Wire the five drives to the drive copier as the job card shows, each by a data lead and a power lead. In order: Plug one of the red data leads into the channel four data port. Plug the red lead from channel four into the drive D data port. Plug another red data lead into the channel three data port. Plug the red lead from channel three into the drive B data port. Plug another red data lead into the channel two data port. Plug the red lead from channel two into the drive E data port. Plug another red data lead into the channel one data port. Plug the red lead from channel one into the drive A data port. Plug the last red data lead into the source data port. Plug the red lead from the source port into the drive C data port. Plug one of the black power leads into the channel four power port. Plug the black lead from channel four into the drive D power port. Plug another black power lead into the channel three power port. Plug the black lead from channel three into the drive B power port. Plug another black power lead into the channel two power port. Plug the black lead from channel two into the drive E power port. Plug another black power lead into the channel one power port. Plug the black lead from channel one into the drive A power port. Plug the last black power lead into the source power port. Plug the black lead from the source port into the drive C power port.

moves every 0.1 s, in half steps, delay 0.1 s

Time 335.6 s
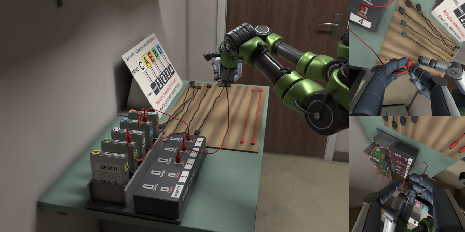C526 R543617562457565438585552496023t500479646i512517646m488521647e636601529 L543616552491593536491463592001t500511644i512493647m488492644e593595445

R513502527i500519500m500516500
R509500520m500507500
hold
hold
hold
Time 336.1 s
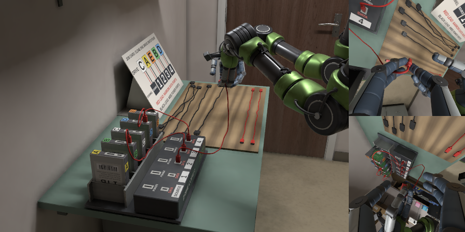C526 R545618567457565438585552496068t500457645i512542647m488542647e634601532 L543616552491593536491463592002t500511644i512493647m488490645e593595445

R503498497
hold
R503492494506496500500t500509500i500492500m500492500 L482494493493498502500t500493497i500509496m500503499
R503484486516490501500t500512500i500488500m500488500 L446486487480494506500t500487494i500514494m500508497
R503472477527484501500t500512500i500488500m500488500 L409474479466490509500t500483492i500517492m500511496
R501466470533480501500t500512500i500488500m500488500 L384466473456486511500
R501460467535480501500t500505499i500496499m500496499 L372460468453482511500t500482490i500521489m500508496
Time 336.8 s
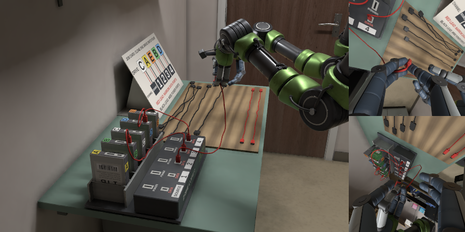C526 R545615566460571442585552505045t500468645i512531647m488531647e634601531 L534614550487596525489474596000t500507643i512493648m488498643e587591453

R501458465535478504500t500519494i500486496m500485496 L369458465453480511500t500479488i500525487m500510495
R504456465537478505500t500503499i500498499m500497499 L371456461453480511500t500475485i500528484m500512493
R505456463537478505500t500514496i500488498m500488497 L372454459453478511500t500473482i500531482m500514492
R505454463540478505500t500493503i500503502m500503502 L372458456455476509500t500470478i500534479m500516490
R505450460540478505500i500503502 L372464454458476509500t500469477i500535478m500516490
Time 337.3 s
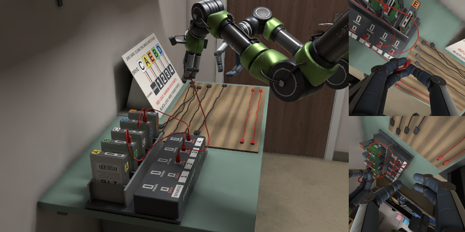C526 R546608560466582455582550528022t500482643i512521645m488520645e634601530 L509607544480598494478501598000t500506642i512492648m488501641e574580465

R505450460538478507500 L381476454467472499500
R504452462537480508500 L399490460481466485500
R505458466533484507500 L426522470494466477500
R504468473526488505500 L459564482503474480500
R505476480517490503500 L481596490504486487500
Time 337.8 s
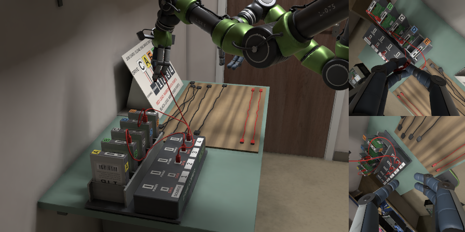C526 R546599554468591473574542552031t500475645i512523647m488523647e634601529 L486604536488595470460523589000t500506642i512492648m488503641e558562474

R505484486511494503500 L497606494
R504488490 L503596497
R504492493506498503500 L504580499
R503494494 L503556497503500500500
L501532496
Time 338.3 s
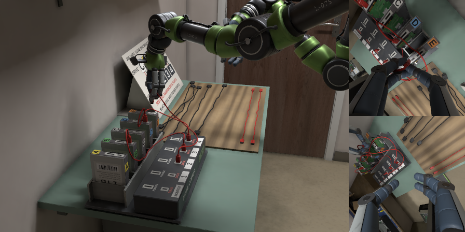C526 R547596551467592480571538559031t500475645i512523647m488523647e634601529 L484623535496596471455525586000t500506642i512492648m488503641e555559474

Lt500473482i500532481m500511493
R501496496500498500500 Lt500478487i500528485m500507496
L503498497t500483491i500524488m500503498
Lt500487494i500520491m500500499
Lm500501500
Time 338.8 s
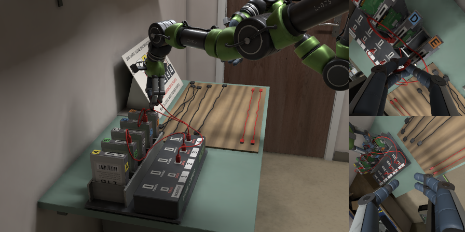C526 R547596551467592481570538560031t500475645i512523647m488523647e634601529 L484627535496596472455524586000t500506642i512492648m488501641e555559474

hold
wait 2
L501502499503498503500
L503506500506498503500
L503510503507498504500
L506510503510498504500
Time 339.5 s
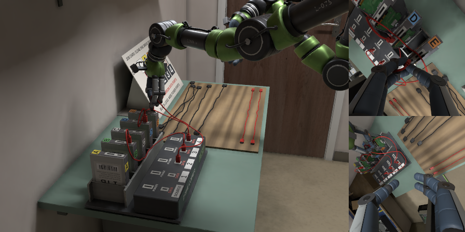C526 R547595551467592481570538560031t500475645i512523647m488523647e633601529 L484628535495596473455522586000t500506643i512492648m488500642e556560473

L504508501
L503508500
L501508499
L501506499
L503504497
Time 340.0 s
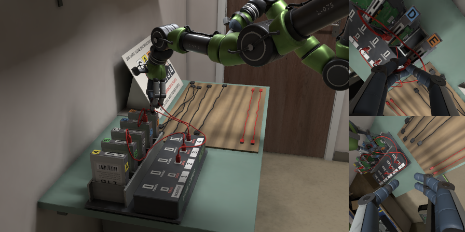C526 R547595551467592481570538560031t500475645i512523647m488523647e633601529 L484630536494597477454518587000t500506643i512492648m488500642e556562472

Lt500484492i500523489m500505497
Lt500481489i500526487m500508496
Lt500477486i500529484m500511494
Lt500474483i500532482m500513492
Lt500471480i500534480m500515491
Lt500469476i500537476m500517489
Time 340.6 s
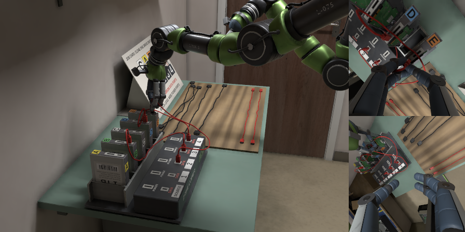C526 R547596551467592481570538560031t500475645i512523647m488523647e633601529 L484630536494597477454518587000t500505643i512492648m488502641e556562472

hold
L504502496
L504504496t500469477m500515490
L504508496
L504512496
L501514496
L503518494
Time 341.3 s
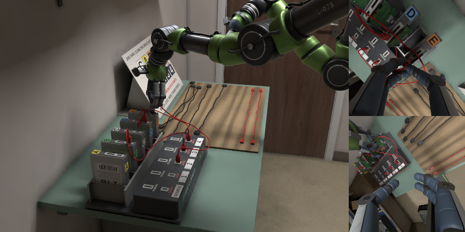C526 R547595551467592481570538560031t500475645i512523647m488523647e633601529 L484631536493597477454517587000t500505642i512491648m488503641e556562472

L503520494
R499500499 L503524494
L506524494
L504524493
hold
